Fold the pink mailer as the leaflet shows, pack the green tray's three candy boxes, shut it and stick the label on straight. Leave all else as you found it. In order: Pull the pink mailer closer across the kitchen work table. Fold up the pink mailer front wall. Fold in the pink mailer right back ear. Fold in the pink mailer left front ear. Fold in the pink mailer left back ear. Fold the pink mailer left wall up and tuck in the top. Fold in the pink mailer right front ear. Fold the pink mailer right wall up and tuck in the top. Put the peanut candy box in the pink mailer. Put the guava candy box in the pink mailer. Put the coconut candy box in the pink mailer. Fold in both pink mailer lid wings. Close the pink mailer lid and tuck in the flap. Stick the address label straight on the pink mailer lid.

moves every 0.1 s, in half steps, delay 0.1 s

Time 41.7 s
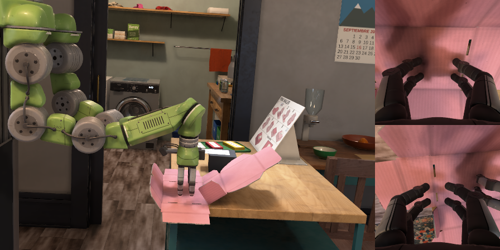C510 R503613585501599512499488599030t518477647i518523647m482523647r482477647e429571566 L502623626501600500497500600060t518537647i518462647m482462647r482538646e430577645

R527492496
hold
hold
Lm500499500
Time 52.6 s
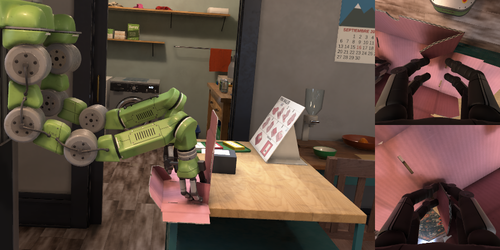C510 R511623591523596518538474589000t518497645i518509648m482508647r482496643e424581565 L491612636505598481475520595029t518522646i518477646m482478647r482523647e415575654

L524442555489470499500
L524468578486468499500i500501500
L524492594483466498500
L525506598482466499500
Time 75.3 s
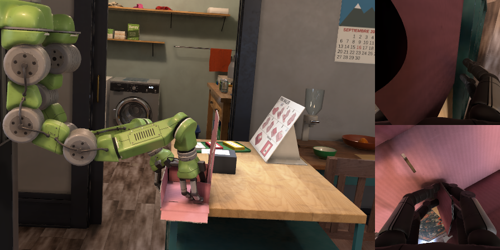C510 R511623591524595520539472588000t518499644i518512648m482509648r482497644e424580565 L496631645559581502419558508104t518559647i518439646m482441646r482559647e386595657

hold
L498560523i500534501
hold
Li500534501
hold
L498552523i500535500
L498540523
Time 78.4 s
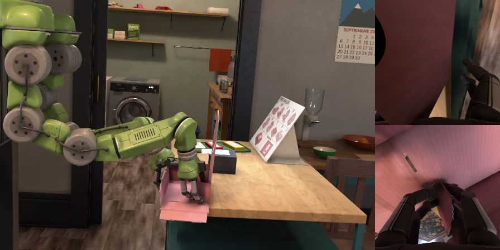C510 R512623592524595520539472588000t518500644i518513648m482509648r482497644e424580565 L495631647554584505416554508100t518558647i518443646m482441646r482559647e387594657

L505542509497496500500
Li500493499
hold
Li500495499
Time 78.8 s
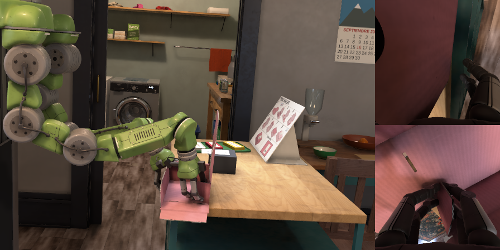C510 R512623592525595520539472588000t518500644i518513648m482509648r482497644e424580565 L495632647555583505417555506105t518559647i518438646m482441646r482559647e387594657

Li500497499
L505536509t500498500i500501500m500504501r500498500
L507510502496500508500t500492499i500508500m500509500r500493499
L512478496494500515500t500489499i500513500m500512500r500489499
L514442491492500525500i500514501m500512500r500488500
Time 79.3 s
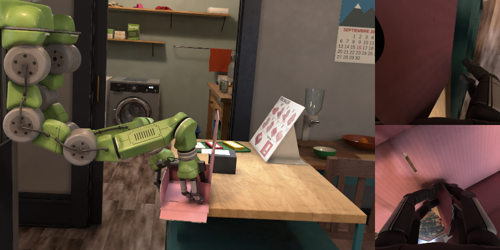C510 R512623592524595520539472588000t518499644i518513648m482509648r482497644e424580565 L495632647553585504415553507101t518556647i518439646m482445647r482556647e388594656

L507414489491498533500t500495500i500513500m500505500r500489500
L499406493494498541500t500496500i500506500m500505500r500494500
L498408494497500544500t500499501i500505500m500504500r500496500
L501416494500508538500t500503500i500505500m500505500r500495500
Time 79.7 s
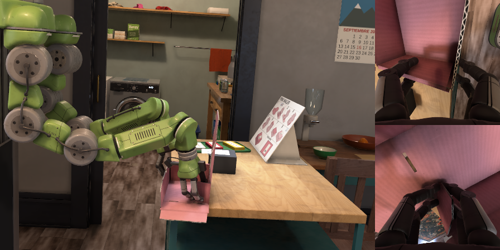C510 R512623592524595519539472588000t518499644i518513648m482509648r482496644e423580565 L495617646534594500406534504076t518546646i518455646m482455647r482543646e403585655

L507428489504520533500t500493500i500518498m500517498r500482498
L517456476503544523500t500497500i500502500m500501500r500499500
L527480460504564515500t500495500
Re498512501 L529498456503574510500e541472484
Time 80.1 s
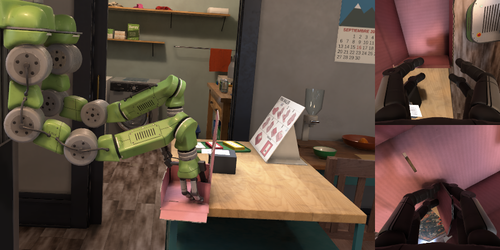C510 R512623592524595519539472588000t518499644i518513648m482509648r482496644e423580565 L495602643511599498403511520061t518542647i518466646m482466646r482533646e418569653

L527502457502576506500r500504500e536476484
L524508466504576505500e529488485
L522512470505576503500e526494484
L520514471504576502500e523494484
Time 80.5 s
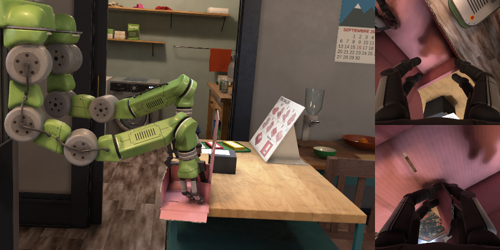C510 R512623592524595519539472588000t518499644i518513648m482509648r482496644e423581565 L499602635504600497427505568066t518541647i518459646m482459647r482540646e426564650

L517514471504574502500
L517514471504574502500
L519522472504570502500e522504482
L520548476504554502500
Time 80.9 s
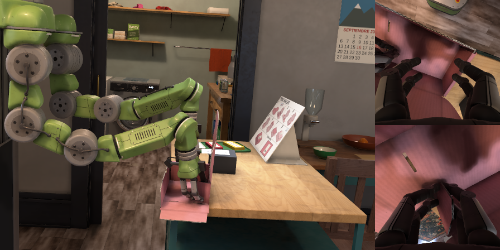C510 R512623592524595520539472588000t518499644i518513648m482509648r482496644e423581565 L502604629501600499474501596066t518541647i518459646m482459647r482541646e431564646

L517574483501534502500
L515576490500518500500
L512564496500508500500
L510548497500502503500
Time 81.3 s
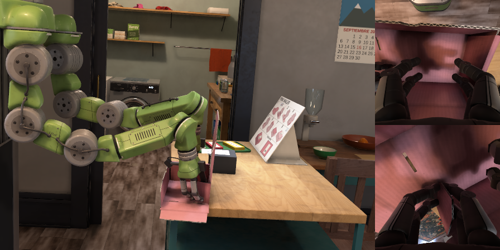C510 R512623592524595520539472588000t518499644i518513648m482509648r482496644e423581565 L505616626499600500503500600066t518541647i518459646m482459647r482541646e433569644

L509540498
L507534499500500503500
L507534499
L504534502r500500501
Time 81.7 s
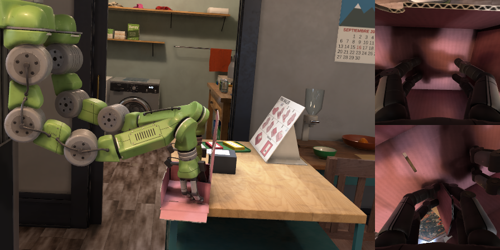C510 R512623592524595520539472588000t518499644i518513648m482509648r482496644e424581565 L506623625498600500504500600066t518541647i518459646m482460646r482541646e435572644

hold
Li500500501
Lm500499502r500500502
R495544494t500507496i500477490m500480490r500512494
R495520494t500503499i500492498m500493498r500504499
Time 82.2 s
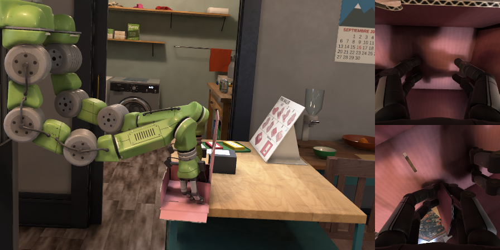C510 R512623592524595520539472588000t518499644i518513648m482509648r482496644e424581565 L507624625499600500504500600066t518541646i518459646m482459646r482541645e435572644

R495496494t500499500i500501500m500501500r500499500 Lr500500502
R497488497t500499500
R500488503t500499499i500502500m500499499r500497500 Lr500500503
R501490504t500499499i500503500m500500499r500496500 L494534502i500500501m500499502
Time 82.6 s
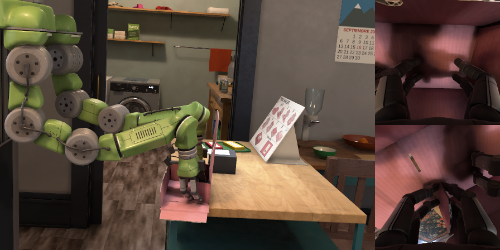C510 R511622590521596518539475589001t518496645i518513649m482513649r482496644e424580565 L508624625499600500504500600066t518541647i518459646m482459646r482541646e435572644

R501490504t500494500i500505500m500503499r500493501
R499482506t500491501i500501499m500503498r500493502 Lm500498502
R496472508t500492501i500499498m500501498
R494462512r500497502 Lm500497501
